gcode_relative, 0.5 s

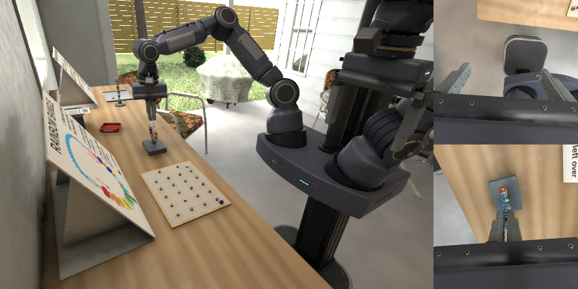R 521 -375 137, -1 0 -100, 98 -18 -1, 4. L 341 243 306, 0 0 -100, 0 -100 0, 110. Base. Camera 765 431 466, -49 -74 -47, -85 53 5

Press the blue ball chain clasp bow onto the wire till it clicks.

T1 G91 G1 X-0.1 Y-1.4 Z-2.9 A0.0 B-0.4 C8.3 S0.0
